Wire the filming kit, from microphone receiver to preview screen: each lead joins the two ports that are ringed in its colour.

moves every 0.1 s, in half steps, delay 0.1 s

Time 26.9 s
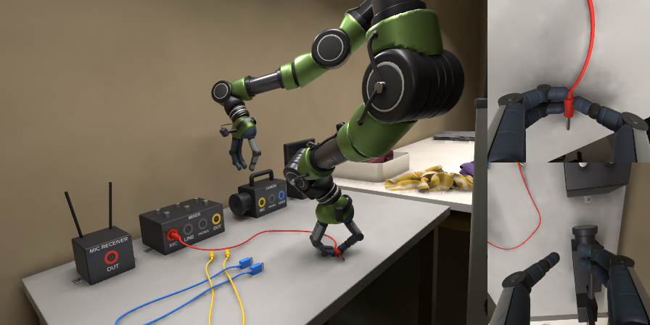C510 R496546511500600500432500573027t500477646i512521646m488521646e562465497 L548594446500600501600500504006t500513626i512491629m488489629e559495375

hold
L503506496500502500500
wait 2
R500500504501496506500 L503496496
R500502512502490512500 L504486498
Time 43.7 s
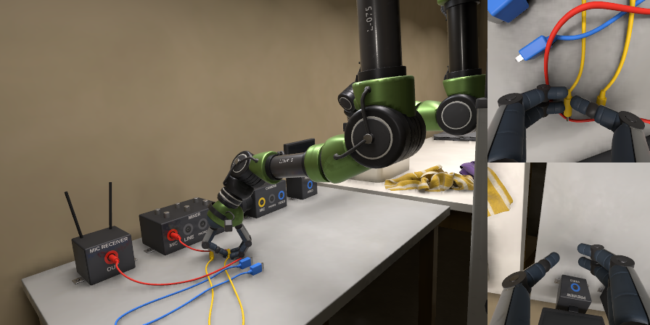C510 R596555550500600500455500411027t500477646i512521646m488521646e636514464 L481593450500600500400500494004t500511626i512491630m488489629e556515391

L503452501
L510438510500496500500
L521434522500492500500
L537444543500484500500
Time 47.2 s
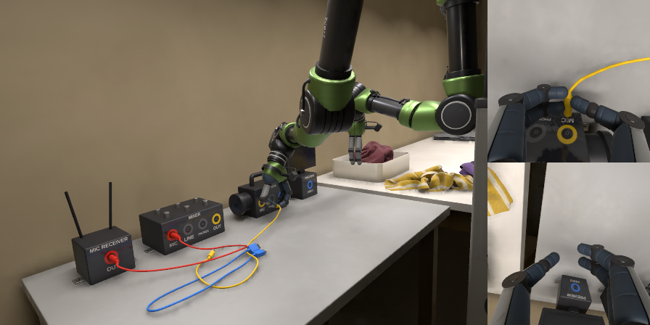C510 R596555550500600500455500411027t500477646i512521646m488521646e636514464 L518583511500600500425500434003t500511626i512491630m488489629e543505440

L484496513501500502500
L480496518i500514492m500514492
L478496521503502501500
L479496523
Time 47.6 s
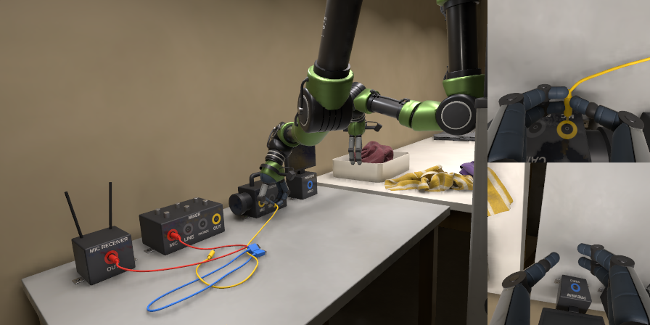C510 R596555550500600500455500411027t500477646i512521646m488521646e636514464 L515582513499600500425500434002t500510626i512491630m488489630e542503443

L479496523503500501500
L479494523504500503500
L478492526
L478490526505500504500
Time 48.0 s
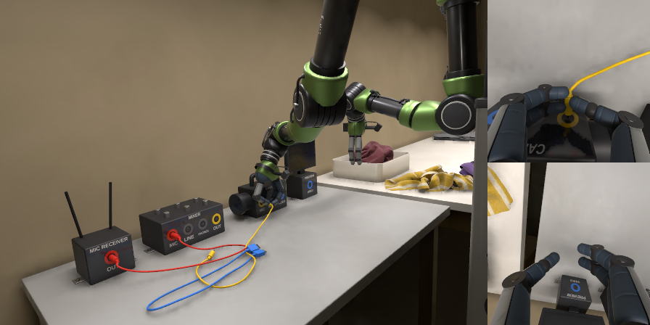C510 R596555550500600500455500411027t500477646i512521646m488521646e636514464 L511582517499600501425500434001t500509626i512492630m488490630e540501447

L479490528
L483492523505500502500
L488496516503500501500
L495498507502500499500
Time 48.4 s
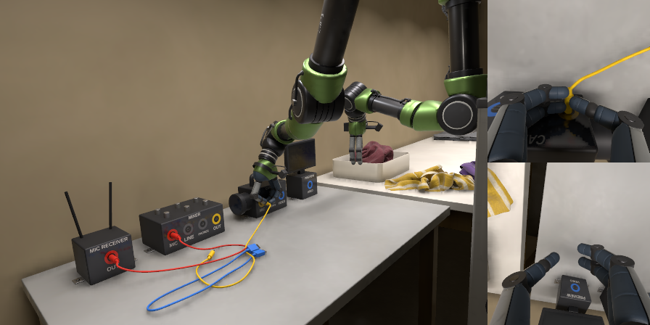C510 R596555550499600500455500411027t500477646i512521646m488521646e636514464 L510582519498600502425500434001t500509626i512492630m488490630e540499449

L500500500499500498500
L505502493497500499500
L505502493497502499500
hold
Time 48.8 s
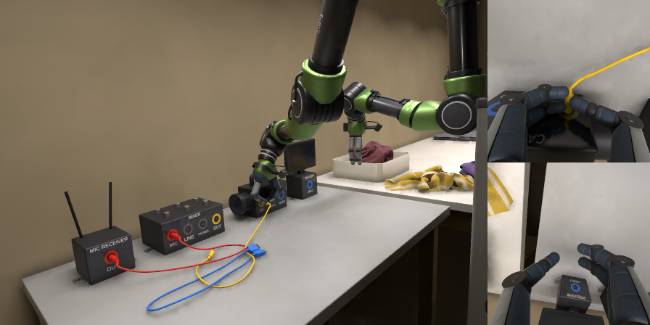C510 R595555550500600500455500411027t500477646i512521646m488521646e636514465 L510582518499600502425500434001t500509626i512492630m488490630e540500448

L503502494
hold
L503502494
hold
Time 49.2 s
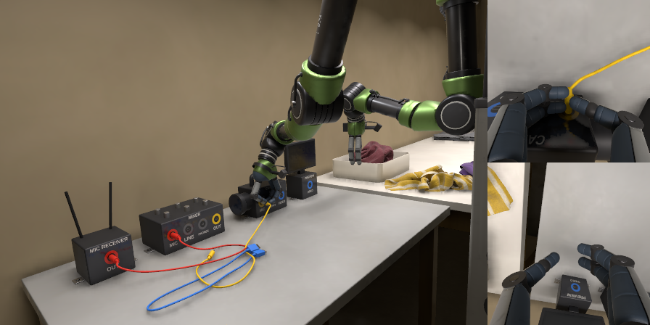C510 R596555550500600500455500411027t500477646i512521646m488521646e636514464 L510582518499600501424500434001t500509626i512492630m488490630e540500448

Lt500485490m500514491
Lt500491494i500508494m500509494
Lt500502500i500497498m500499498
Lt500510503i500490500m500492500
Lt500512504i500488501m500490501
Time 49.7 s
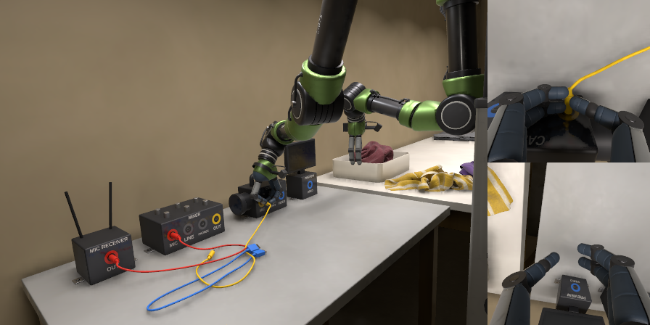C510 R596555550500600500455500411027t500477646i512521646m488521646e636514464 L511582518499600501424500435006t500512626i512489629m488488629e540500448

Lt500512504i500491502
Lt500505502i500496501m500496501
Lt500501500
Lt500498499
L499498498
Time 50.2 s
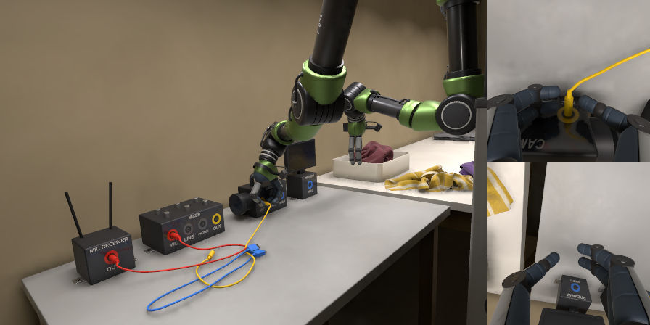C510 R596555550500600500455500411027t500477646i512521646m488521646e636514464 L511582518499600501424500435023t500521629i512481631m488480631e540500448

Lt500499500
L498496501
L500494500
L503488496
L508482486503500501500
L516470475
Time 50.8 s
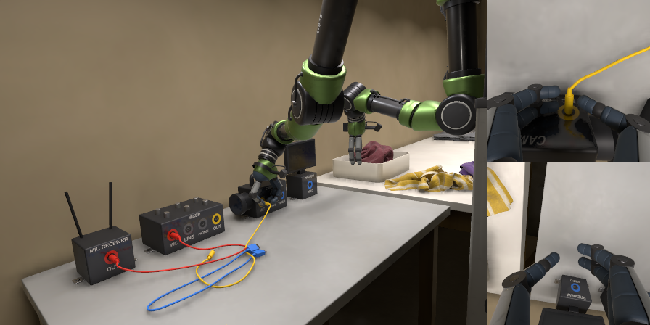C510 R596555550500600500455500411027t500477646i512521646m488521646e636514464 L511581518499600501424500435023t500521630i512481631m488480631e540501447

L520458462503502501500t500499500i500501500m500501500
L510454444503508501500
L495456428502514499500
L466468409500520500500
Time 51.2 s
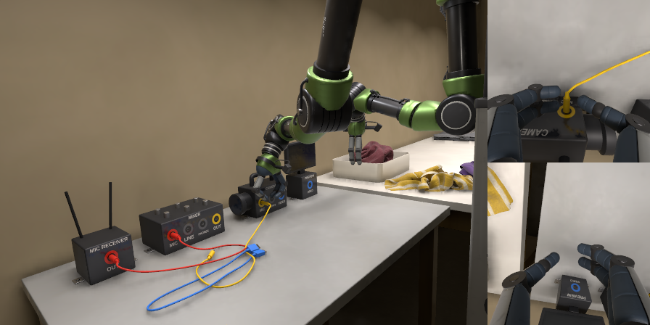C510 R596555550500600500455500411027t500477646i512521646m488521646e636514464 L513574512498600503423501437022t500520630i512481631m488481631e543507434

L441478396500526500500
L420488384498532501500
L410494378497534499500
L405496377496536500500
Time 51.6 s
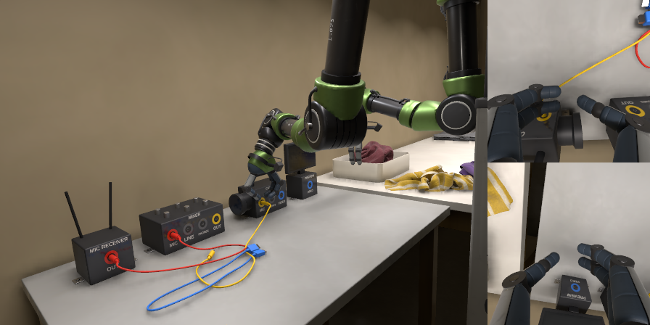C510 R596555550500600500455500411027t500477646i512521646m488521646e636514464 L504571494499600503414501450021t500520630i512481631m488481631e544513416

L405498377496536502500
L403498377498536501500
L406500378498536501500
L410506385498532501500
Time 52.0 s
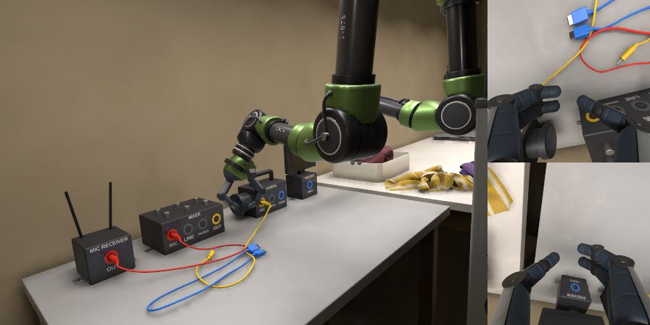C510 R596555550500600500455500411027t500477646i512521646m488521646e636514464 L487570473501600502405501469021t500520630i512481631m488481631e547515401

L418514392497528504500
L434524409499520503500
L448530426499514503500
L468528449
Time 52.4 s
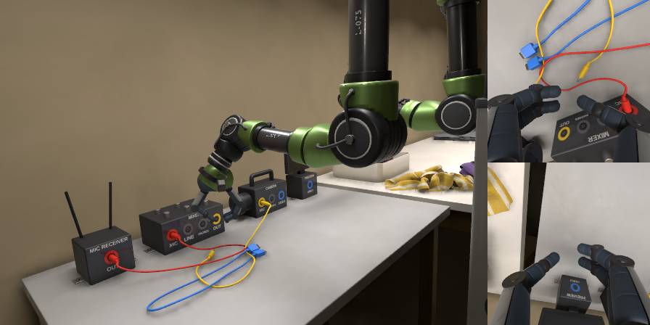C510 R596555550500600500455500411027t500477646i512521646m488521646e636514464 L474573455501600501401501484021t500520630i512481631m488481631e552515395

L480524468
L491514484
hold
L501500497
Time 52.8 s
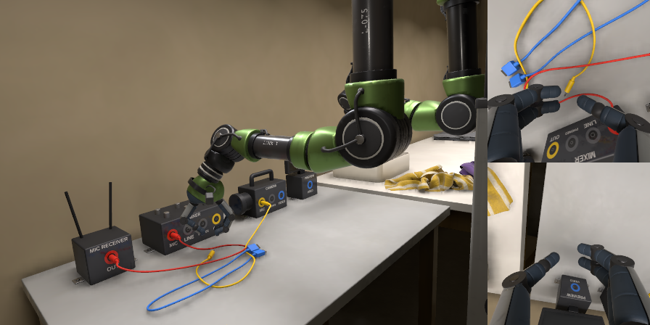C510 R595555550500600500455500411027t500477646i512521646m488521646e636514464 L470577449500600500401500486021t500520630i512481631m488481631e553515395

hold
hold
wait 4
L501508502500508500500
L501518502500516500500
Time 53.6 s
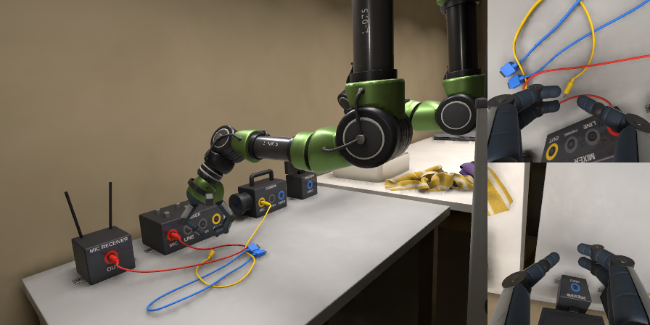C510 R595555550500600500455500411027t500477646i512521646m488521646e636514464 L470577449500600500401500487021t500520630i512481631m488481631e553515395

L499536503500532500500
L496550502500544500500
L496558502500546500500
L496558502500538500500
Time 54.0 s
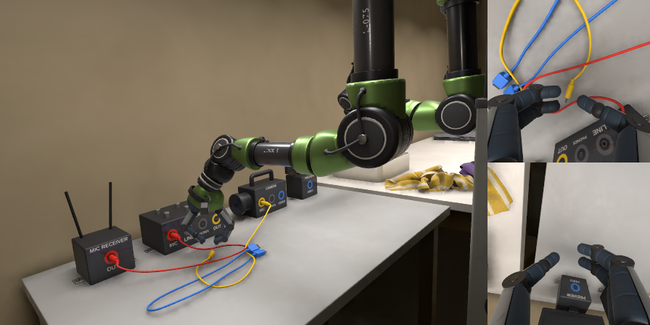C510 R596555550500600500455500411027t500477646i512521646m488521646e636514464 L470585450500600500400500509021t500520630i512481631m488481631e553515394

L498552501500524500500
L500544500500514500500
L502532499
L502520499t500496500i500504500m500504500
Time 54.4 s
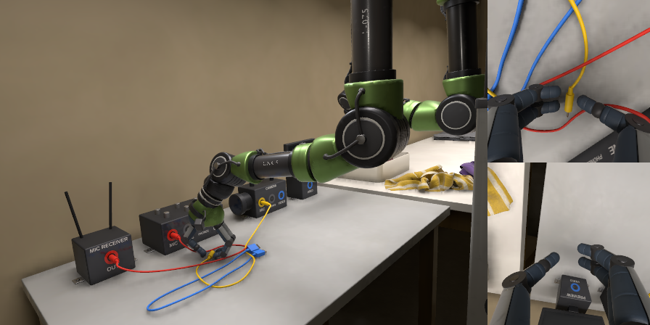C510 R595555550500600500455500411027t500477646i512521646m488521646e636514464 L469593450500600499402500521021t500519629i512481631m488481631e552515395

Lt500496501i500505500m500505500
Lt500496501i500505500m500505500
L505510497t500497501i500505500m500505500
Lt500497501i500505500m500505500
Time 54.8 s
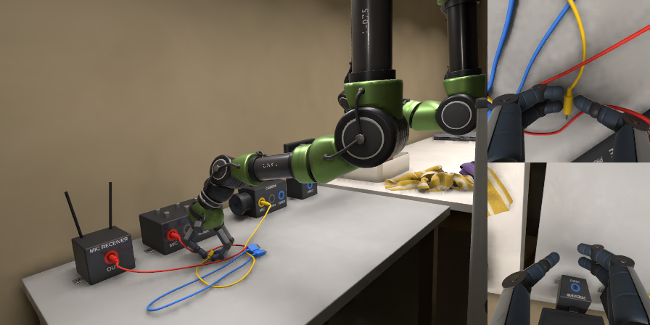C510 R596555550500600500455500411027t500477646i512521646m488521646e636514464 L469593451500600500402500521010t500514628i512487630m488487630e552515396

Lt500497501i500505500m500505500
Lt500502501i500505500m500499500
Lt500499500i500502499m500502499
Lt500493497i500505497m500506497
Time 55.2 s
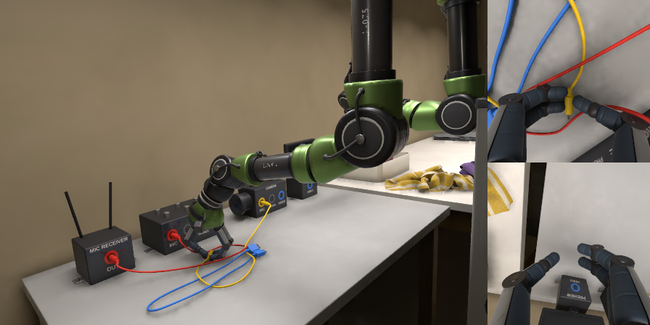C510 R596555550500600500455500411027t500477646i512521646m488521646e636514464 L469593451500600500402500521007t500514628i512491630m488489630e552515396

Lt500488493i500509495m500510495
Lt500487492i500510494m500511494
Lt500488493
Li500509495m500510495
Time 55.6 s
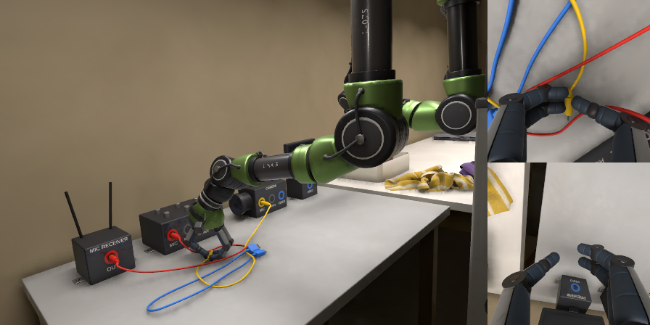C510 R596555550500600500455500411027t500477646i512521646m488521646e636514464 L469594451500600500402500521004t500512626i512491629m488490629e552515396

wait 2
L504498498
L504488498
L504466498
L503446501501498502500
L506432506501492502500
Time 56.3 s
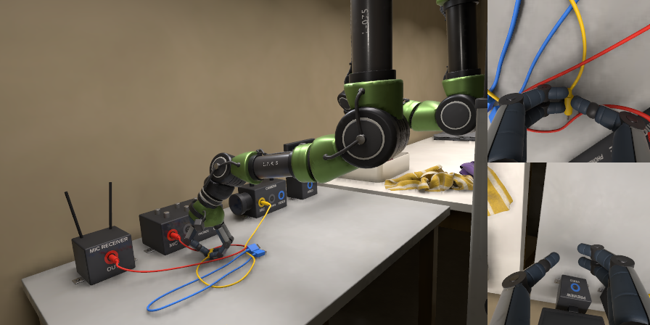C510 R595555550500600500455500411027t500477646i512521646m488521646e636514464 L470589451500600500402500521004t500511627i512491629m488490630e553515395

L511434512500484500500
L520444523500472500500
L530460534499458498500
L537476543500446500500
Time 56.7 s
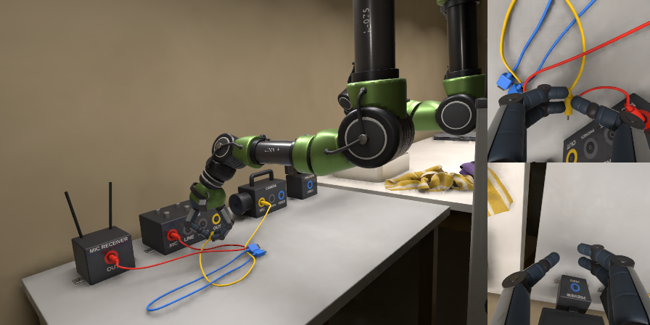C510 R596555550500600500455500411027t500477646i512521646m488521646e636514464 L472580454500600500400500507004t500511627i512491629m488490630e553515394

L543486549500438500500
L548492554500434500500
L548494554500432500500
L544496556500432500500
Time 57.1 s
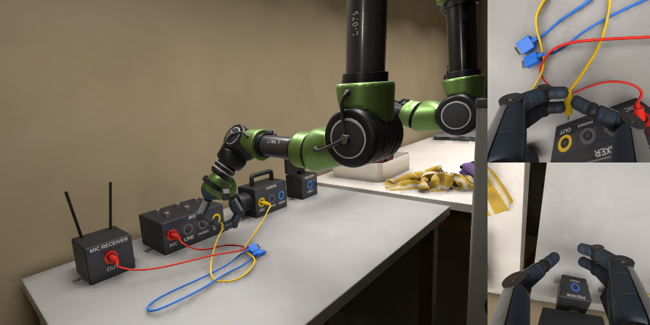C510 R595555550500600500455500411027t500477646i512521646m488521646e636514464 L480578463500600500405500469004t500511627i512491629m488490630e548515399

L539498554500436500500
L527504554499446498500
L512512551499458498500
L495520546499474498500
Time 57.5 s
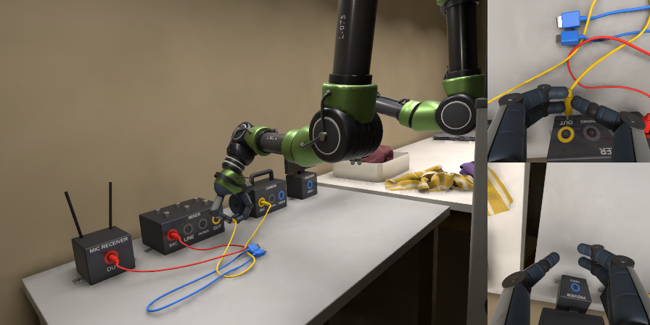C510 R596555550500600500455500411027t500477646i512521646m488521646e636514464 L485579473500600500421500439004t500511627i512491629m488490630e542514409

L486522537500486500500
L483520527
L485514518
hold
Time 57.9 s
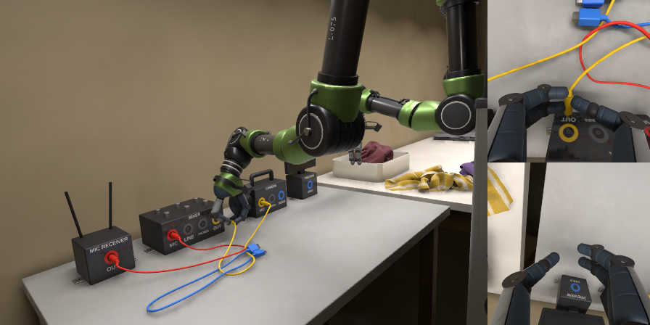C510 R596555550500600500455500411027t500477646i512521646m488521646e636514464 L482582478500600499424499434004t500511627i512491629m488490630e538512416

L496502502
hold
hold
hold
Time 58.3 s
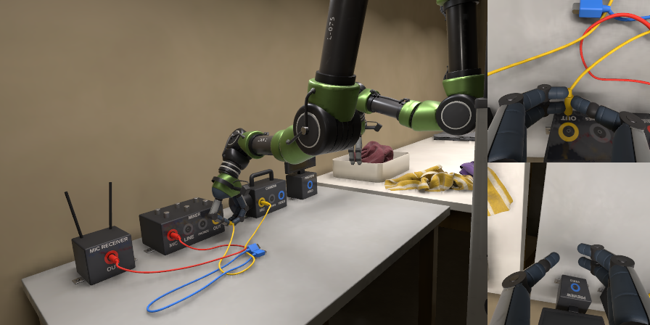C510 R596555550500600500455500411027t500477646i512521646m488521646e636514464 L481583479500600499424500435004t500511627i512491629m488490630e538512417

hold
hold
L496498502t500486491i500512493m500513493
L494498506502498499500t500485490i500513492m500514492
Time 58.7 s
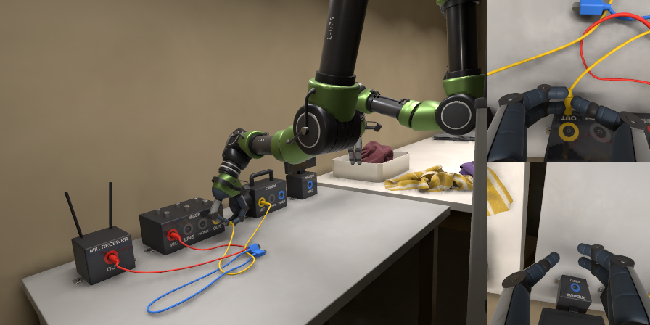C510 R596555550500600500455500411027t500477646i512521646m488521646e636514464 L481583479500600499424500435003t500511626i512491629m488490630e538512417

L488498511
L483498514
L478498519
L479498520
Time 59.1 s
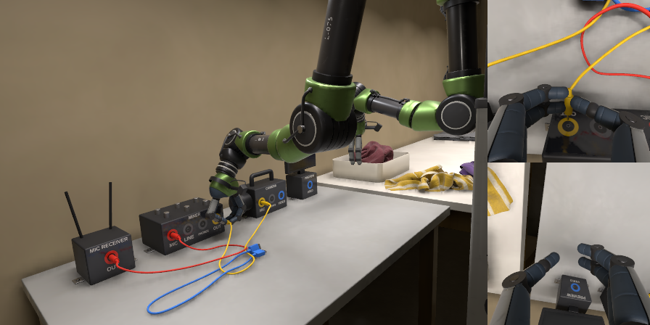C510 R596555550500600500455500411027t500477646i512521646m488521646e636514464 L479583481501600500425500434003t500511626i512491629m488490630e536511420

L479494523501500502500
L480494522504498503500
L478492526
L477490529505500504500
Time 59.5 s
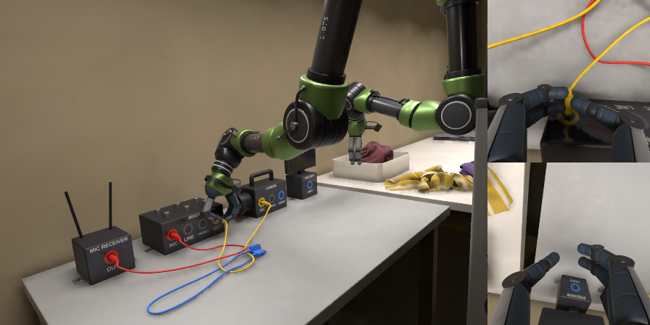C510 R596555550500600500455500411027t500477646i512521646m488521646e636514464 L476582484500600501425501433003t500511626i512491629m488490630e533510424

L477488529
L479490525
L486492519504500503500
L491494512503500501500
